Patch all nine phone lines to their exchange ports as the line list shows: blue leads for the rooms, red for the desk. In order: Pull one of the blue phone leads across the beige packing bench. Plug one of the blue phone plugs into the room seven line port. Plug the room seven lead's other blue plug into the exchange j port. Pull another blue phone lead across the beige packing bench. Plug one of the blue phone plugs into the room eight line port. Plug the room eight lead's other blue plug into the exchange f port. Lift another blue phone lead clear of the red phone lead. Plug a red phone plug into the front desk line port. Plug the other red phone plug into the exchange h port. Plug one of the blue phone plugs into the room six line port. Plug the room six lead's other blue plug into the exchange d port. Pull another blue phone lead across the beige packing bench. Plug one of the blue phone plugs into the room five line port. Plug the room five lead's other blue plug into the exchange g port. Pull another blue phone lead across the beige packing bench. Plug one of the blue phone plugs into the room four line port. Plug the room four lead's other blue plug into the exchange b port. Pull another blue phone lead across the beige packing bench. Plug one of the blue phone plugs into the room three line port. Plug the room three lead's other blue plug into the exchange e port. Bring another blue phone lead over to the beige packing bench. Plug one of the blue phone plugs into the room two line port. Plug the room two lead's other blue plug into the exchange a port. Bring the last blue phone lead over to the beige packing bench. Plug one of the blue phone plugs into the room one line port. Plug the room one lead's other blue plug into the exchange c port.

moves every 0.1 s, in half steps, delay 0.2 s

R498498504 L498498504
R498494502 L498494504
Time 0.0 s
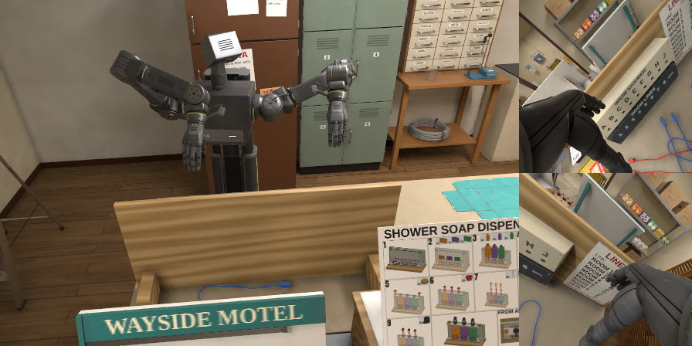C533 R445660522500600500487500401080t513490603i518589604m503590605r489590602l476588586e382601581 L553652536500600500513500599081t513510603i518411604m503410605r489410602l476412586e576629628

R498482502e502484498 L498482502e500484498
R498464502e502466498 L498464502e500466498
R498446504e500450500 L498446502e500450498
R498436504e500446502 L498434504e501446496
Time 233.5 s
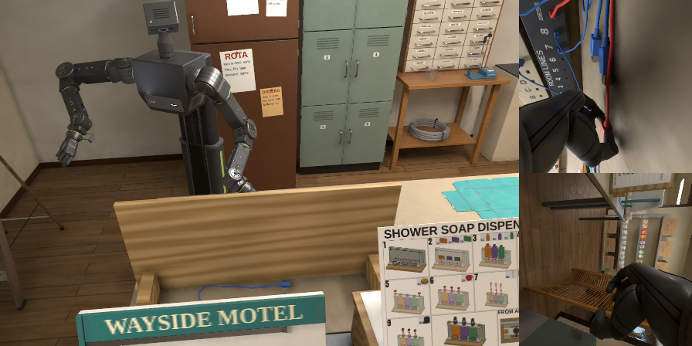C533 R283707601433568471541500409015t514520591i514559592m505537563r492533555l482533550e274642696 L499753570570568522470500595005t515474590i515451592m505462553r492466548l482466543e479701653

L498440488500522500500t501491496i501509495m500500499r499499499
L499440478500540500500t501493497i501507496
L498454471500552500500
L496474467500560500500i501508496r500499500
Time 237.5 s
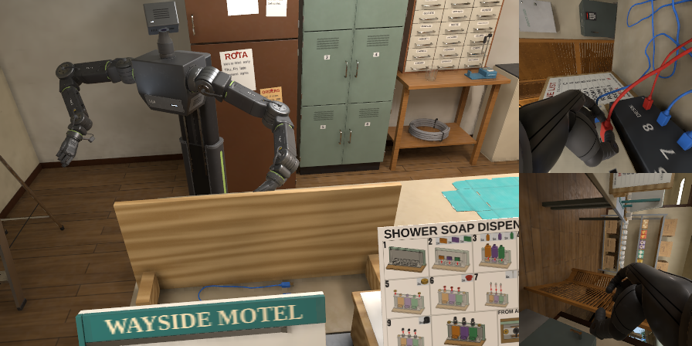C533 R283707601433568471541500409015t514520591i514559592m505537563r492533555l482533550e274642696 L493705503505568427600500506005t515474591i515451592m505462553r491464547l482465542e510663607

hold
hold
L497496506
hold
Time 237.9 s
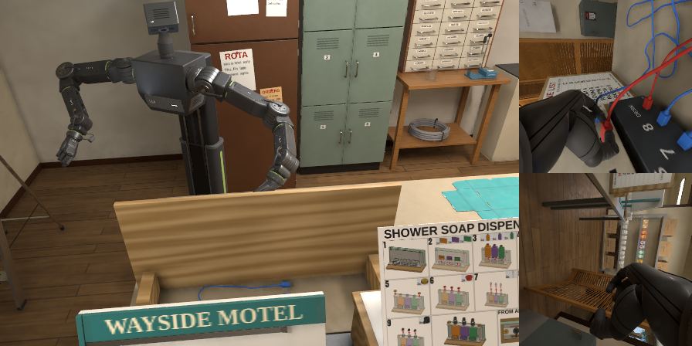C533 R283707601433568471541500409015t514520591i514559592m505537563r492533555l482533550e274642696 L493705503505568427600500506005t515474590i516451592m506462552r492464546l482465542e510663607

hold
hold
hold
hold
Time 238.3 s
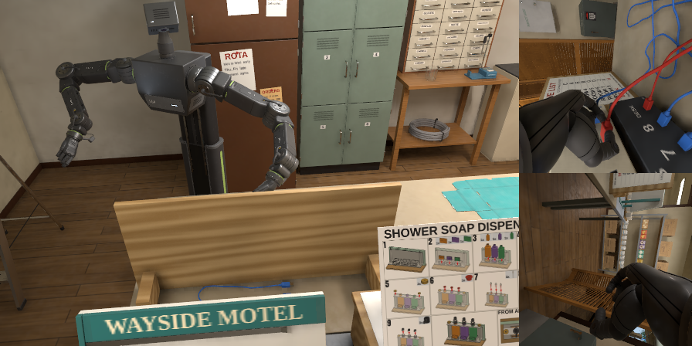C533 R283707601433568471541500409015t514520591i514559592m505537563r492533555l482533550e274642696 L493705503505568427600500506005t515474590i516451592m506462552r492464546l482465542e510662607

hold
L498498500504502501500
L498496498508506501500
L497496496512508502500
L497496496512510500500
L499496496510506499500
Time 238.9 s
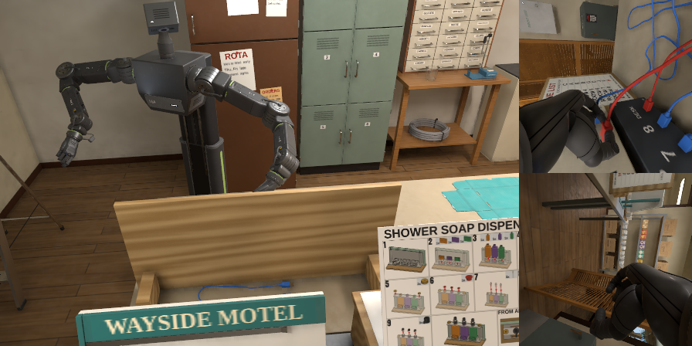C533 R283707601433568471541500409015t514520591i514559592m505537563r492533555l482533550e274642696 L493705502502571429600500504005t515474590i516451592m506462552r492464546l482465542e510661605

L501494496
L501496496
L501496496
L501498494
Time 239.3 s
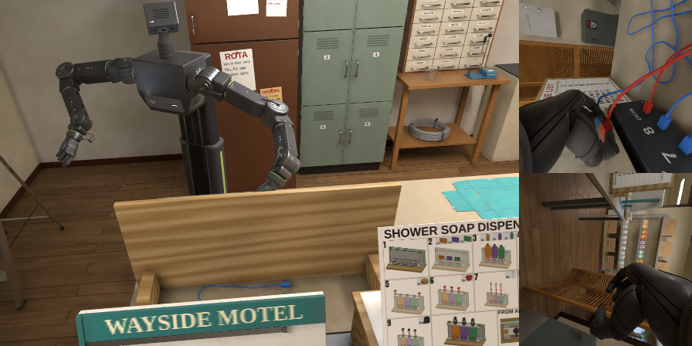C533 R283707601433568471541500409015t514520591i514559592m505537563r492533555l482533550e274642696 L493705501501574432600500501005t515474590i516451592m506462552r492464546l482465542e509659601

L501498494
L499498494
L501498494t500489495m500500501
L501498492t500487494i502512492r500500501
